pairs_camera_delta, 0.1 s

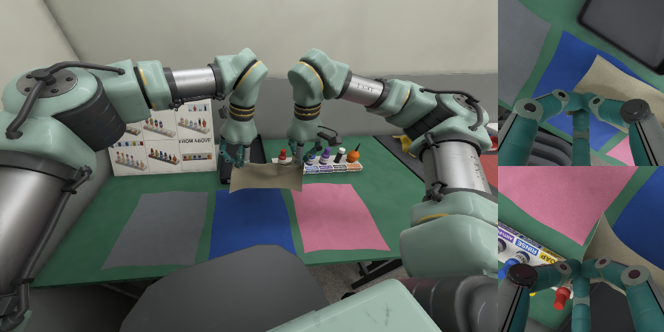R 162 -20 511, 14 71 69, -99 14 5, 0, tips 0 -8 143, 6 4 143, -6 4 142. L -40 -12 500, -14 73 67, 43 -56 70, 0, tips 0 7 145, 6 -2 143, -9 -5 144. Base. Head -17 43. Camera 506, 0 -73 -69

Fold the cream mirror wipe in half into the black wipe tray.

R: position x=-5 y=-3 z=+2 rotation rx=+0.2 ry=-1.5 rz=-1.4 grip=+16 thumb thumb_x=+0 thumb_y=+18 thumb_z=-12 index index_x=-23 index_y=-14 index_z=-20 middle middle_x=+22 middle_y=-13 middle_z=-18 | L: position x=-5 y=+3 z=-4 rotation rx=+0.4 ry=-1.4 rz=-1.5 thumb thumb_x=+0 thumb_y=-8 thumb_z=-4 index index_x=-9 index_y=+3 index_z=-5 middle middle_x=+11 middle_y=+6 middle_z=-7 | base forward=+0 left=+0 turn_left=+0.0 | head pan=-0.1 tilt=+0.0
